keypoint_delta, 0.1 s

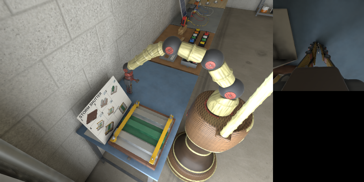R -84 1011 897, 1 100 0, 40 0 91, 15. Base. Camera 1834, -2 75 66, 100 3 0

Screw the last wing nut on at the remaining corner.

R500500499507499514494499486 B500500500
